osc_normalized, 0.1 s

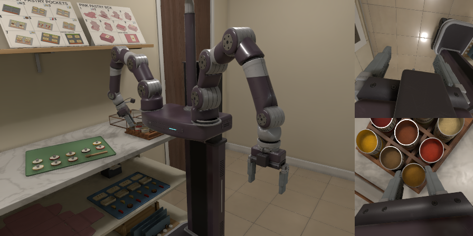R -11 -489 63, -32 29 -90, 67 75 1, 47. L 173 527 98, 0 0 -100, 0 -100 0, 94. Base. Camera 885 858 542, -67 -69 -27, -71 71 -4

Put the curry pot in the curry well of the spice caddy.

[-0.003, 0.000, -0.035, 0.000, 0.000, 0.000, 0.21, 0.000, 0.000, 0.000, 0.000, 0.000, 0.000, -1.00, 0.000, 0.000, 0.000]
